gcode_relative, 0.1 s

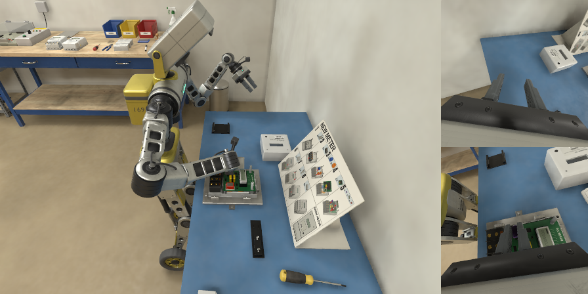R 305 -216 983, 1 69 -72, 100 -2 0, 13. L 442 323 1062, 66 -38 -65, -50 -87 0, 44. Base. Camera 282 -1017 1737, -1 77 -64, 100 1 0

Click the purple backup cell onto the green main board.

T1 G91 G1 X0.5 Y0.4 Z-1.4 A0.0 B0.0 C0.0 S0.0
